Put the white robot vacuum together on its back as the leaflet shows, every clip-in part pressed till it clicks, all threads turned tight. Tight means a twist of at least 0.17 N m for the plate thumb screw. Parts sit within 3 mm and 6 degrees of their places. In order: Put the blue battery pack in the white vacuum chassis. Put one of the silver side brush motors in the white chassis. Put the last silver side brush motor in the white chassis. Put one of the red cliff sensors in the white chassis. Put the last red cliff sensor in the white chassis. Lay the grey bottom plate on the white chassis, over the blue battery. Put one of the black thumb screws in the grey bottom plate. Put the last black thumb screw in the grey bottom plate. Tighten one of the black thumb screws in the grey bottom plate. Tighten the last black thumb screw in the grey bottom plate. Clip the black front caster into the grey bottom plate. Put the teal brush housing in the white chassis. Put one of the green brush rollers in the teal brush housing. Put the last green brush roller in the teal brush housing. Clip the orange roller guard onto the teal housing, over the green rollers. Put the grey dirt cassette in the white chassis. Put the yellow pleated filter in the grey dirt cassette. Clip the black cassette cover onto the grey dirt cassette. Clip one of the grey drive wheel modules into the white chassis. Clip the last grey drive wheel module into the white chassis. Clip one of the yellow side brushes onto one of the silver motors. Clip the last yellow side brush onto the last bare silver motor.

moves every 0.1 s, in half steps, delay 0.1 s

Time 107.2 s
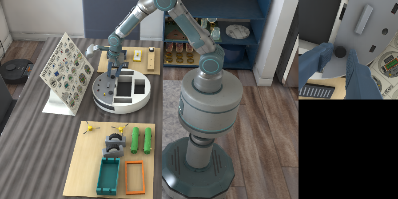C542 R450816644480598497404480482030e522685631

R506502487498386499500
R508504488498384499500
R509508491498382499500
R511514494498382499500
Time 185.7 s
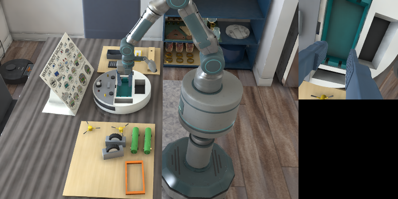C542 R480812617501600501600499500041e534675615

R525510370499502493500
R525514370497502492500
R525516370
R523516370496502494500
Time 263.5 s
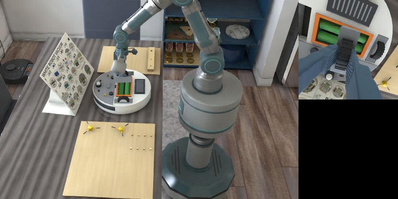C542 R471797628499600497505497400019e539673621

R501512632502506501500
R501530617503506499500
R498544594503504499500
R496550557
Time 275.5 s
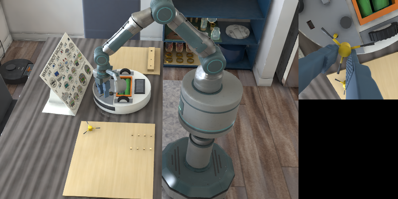C542 R448811597502600498583497444020e516689607

R488512521502484501500
R495508506502494501500
R496504500
hold
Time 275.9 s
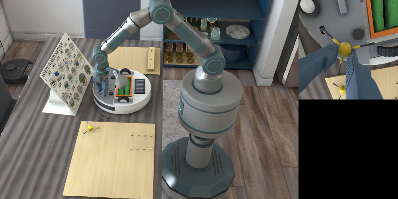C542 R447812600502600500587498450020e515690608

hold
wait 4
R498510499
R499516497
R499522497
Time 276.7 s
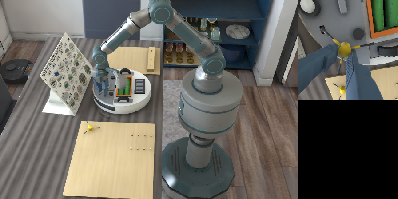C542 R448813600502600500587498450020e515690608

R498524499
R497526501
R497526501
R497524501
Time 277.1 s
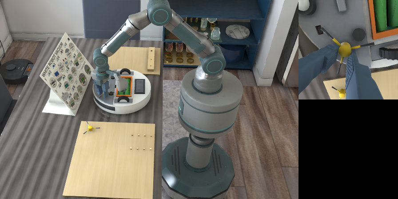C542 R448818600502600500587498450020e513692607

R496522500
R496524500
R496526500
R498526499
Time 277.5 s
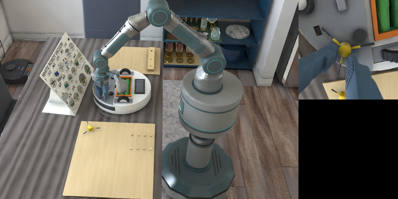C542 R448819600501600501587499450020e512693607

R498524499
R498514499
R498504499
R498502499
hold
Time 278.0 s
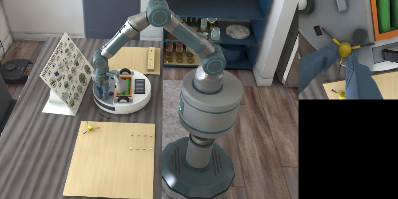C542 R447819600502600500587499450020e512693607

hold
R498502499500500500510
R499502497500500500508
hold
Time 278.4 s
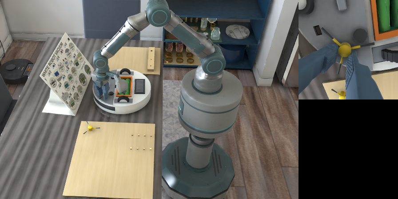C542 R448819600501600500587499450020e512693607

hold
hold
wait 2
R497486501
R497470501
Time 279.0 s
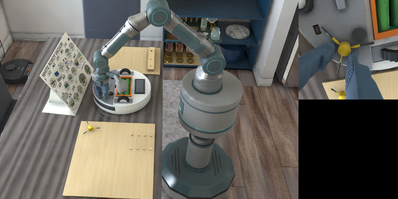C542 R448819599501600500587499450028e513692607

R496454494
R492456483501500498506
R481470451
R471494420
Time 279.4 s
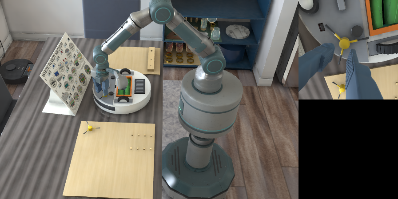C542 R448811598501600500587499450028e516689607

R464518393498502499500
R460534380
R460544376
R460548378
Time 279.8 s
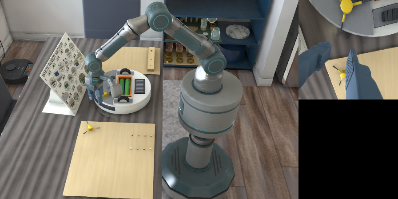C542 R441813576502600500586498449034e510699594

R461550385499502502500
R465552396
R473546424
R482536454
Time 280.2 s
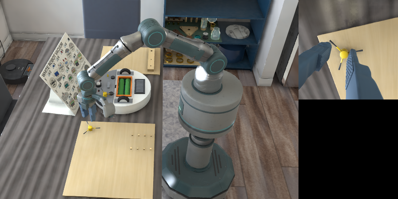C542 R434823553502600500586498448034e504712582

R488520483
R494508495497500501500
hold
hold
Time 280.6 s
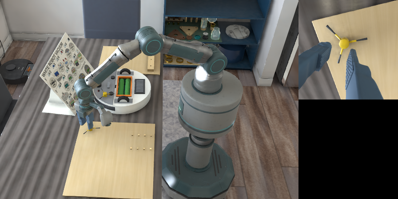C542 R433826549502600500586498448034e503715581

hold
R497516503
R497528503498502499500
R497540501
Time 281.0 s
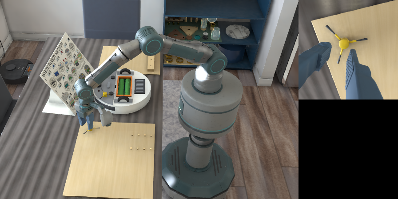C542 R433827549501600499586498448034e503715581

R497540501500502500500
R495534502
R492524503
R492514503
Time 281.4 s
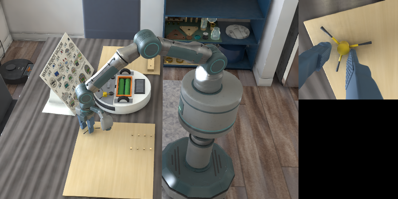C542 R432834550502600499585498447034e501719580

hold
hold
R497502501500500500466
hold
R496504500
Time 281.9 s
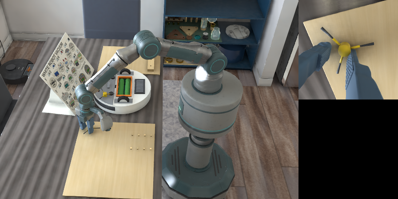C542 R432835550501600499585498447026e500720580

hold
hold
hold
R497490503
R497472503
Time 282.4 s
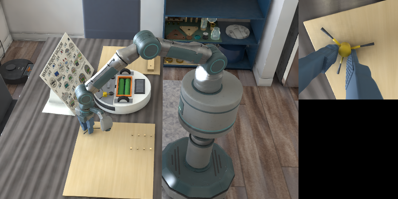C542 R432835550501600499585498447020e500720580

R497442501
R497424501
R498422510500506500500
R499434526500516500500
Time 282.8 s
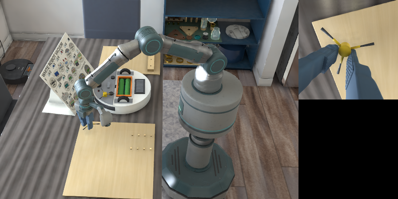C542 R432824550501600499585499447020e503714581

R504450563499538497500
R505460599499558497500
R508474627499572497500
R510484637500578500500
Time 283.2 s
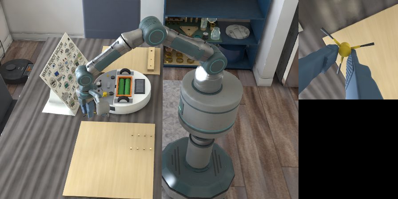C542 R433813561501600498570498429020e507704589

R512492640503582499500
R512494640503582499500
R511494639501582498500
R511496639501580498500
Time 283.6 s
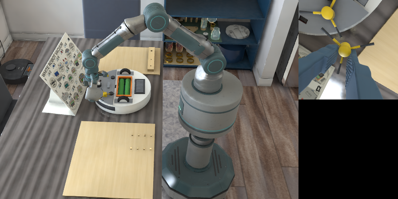C542 R437810592500600497514497401020e511694607

R511496639503580499500
R511496639503582499500
R511496639503582499500
R511500639501580498500
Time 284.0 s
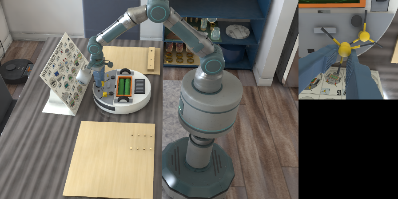C542 R439808617500600497464497407020e513692617

R509508632503576499500
R508516621503570499500
R505526584503550499500
R502530549502528501500
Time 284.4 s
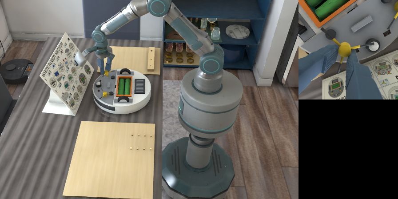C542 R442809643499600497421498438020e514692630

R497522516502512501500
hold
R496502498
hold
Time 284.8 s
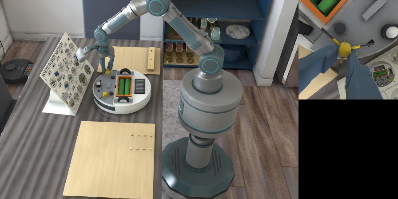C542 R443813650499600498414498450020e513694633

hold
R496510500
R496516500
R497522501
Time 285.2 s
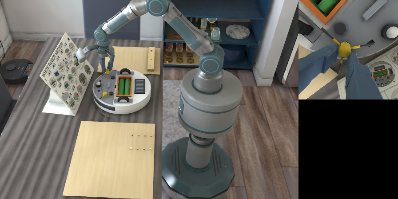C542 R443814650499600498414498450020e513694633

R498524499502500501500
R498526499
R496524498
R496524500
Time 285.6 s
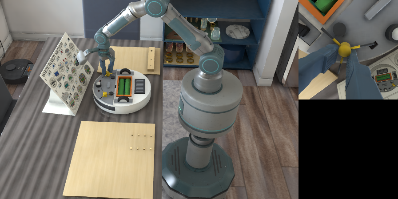C542 R443818650498600499414498450020e511696633

R496522498
R496524498
R496528498
hold
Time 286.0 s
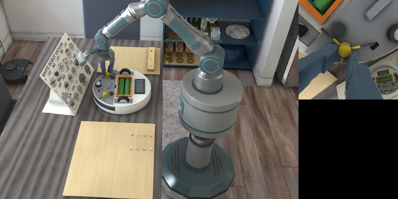C542 R443819650499600498414498450020e510697634

hold
R496516498
R498506499
R498504499
hold
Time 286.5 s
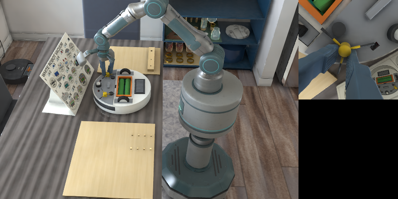C542 R443819650499600498414498450020e511697634

hold
R496502498500500500510
R494502499500500500508
hold
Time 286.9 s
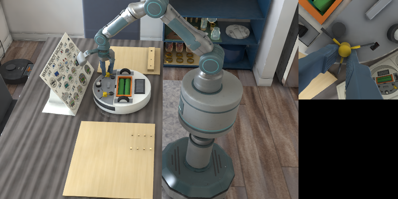C542 R442819650498600499414498450026e511697633

hold
hold
hold
R496504498
hold
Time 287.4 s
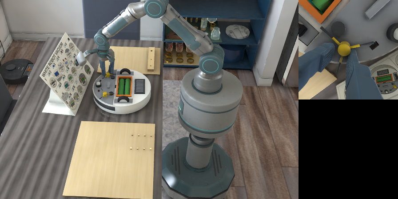C542 R442819650498600498414498450028e511697633

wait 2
R496486498
R496464498
R496430498
R498406499500500500532
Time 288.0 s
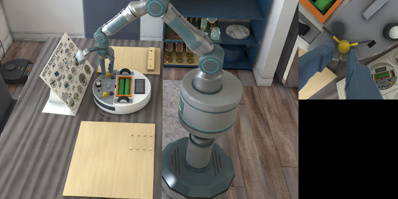C542 R442814650498600499414498450028e512695633

R504402500
R515414500
R544438500
R577456500502500496500
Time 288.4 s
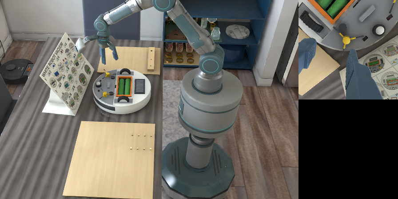C542 R444795650497600499414497450060e520687631

R603478501
R607492501502500496500
R584506499
R552510497
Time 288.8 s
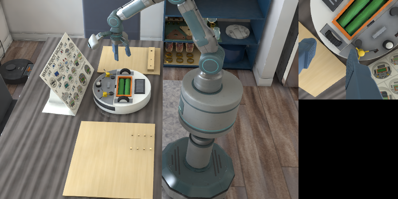C542 R466790650498600500414498449060e538674629

R522510499
hold
hold
hold
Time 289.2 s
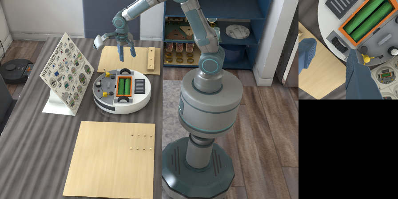C542 R470791650499600500414499449060e539673629

hold
hold
hold
hold
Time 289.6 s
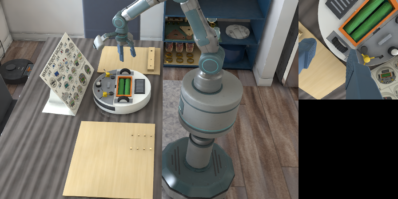C542 R470791650499600500414499449060e539673629

hold
hold
hold
hold
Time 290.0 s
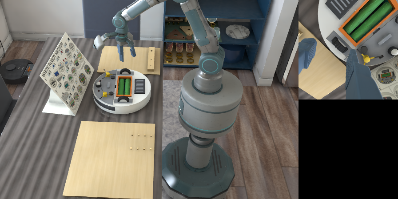C542 R470791650499600500414499450060e539673629

done
